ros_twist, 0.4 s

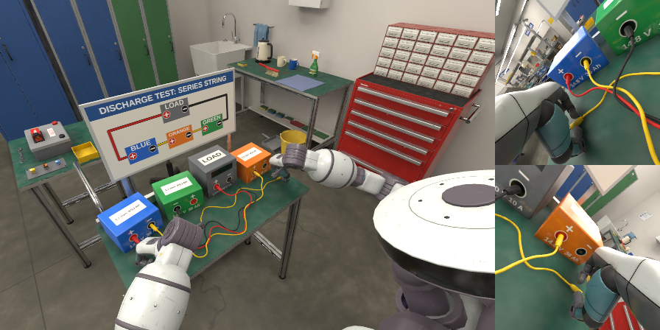R 753 -340 821, -3 -29 -96, 96 -26 5, 8, tips 24 38 133, 26 79 135, 9 54 93. L 728 313 802, -4 25 -97, -91 -41 -7, 9, tips 24 -37 133, 26 -79 136, 9 -55 93. Base. Camera 207 376 1571, 58 -54 -61, -67 -74 1

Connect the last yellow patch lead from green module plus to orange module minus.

right_twist: {linear: {x: 0.014, y: -0.002, z: -0.038}, angular: {x: 0.00, y: 0.00, z: 0.00}}
right_gripper: {position: 0.008}
right_thumb: {thumb_x: 0.000, thumb_y: 0.000, thumb_z: 0.000}
right_index: {index_x: 0.000, index_y: -0.003, index_z: 0.000}
right_middle: {middle_x: 0.000, middle_y: 0.000, middle_z: 0.000}
left_twist: {linear: {x: 0.011, y: -0.023, z: 0.004}, angular: {x: 0.04, y: 0.07, z: 0.05}}
left_gripper: {position: 0.009}
left_thumb: {thumb_x: 0.000, thumb_y: -0.003, thumb_z: 0.000}
left_index: {index_x: 0.000, index_y: 0.002, index_z: 0.000}
left_middle: {middle_x: 0.000, middle_y: 0.000, middle_z: 0.000}
cmd_vel: {linear: {x: 0.000, y: 0.000}, angular: {z: 0.000}}
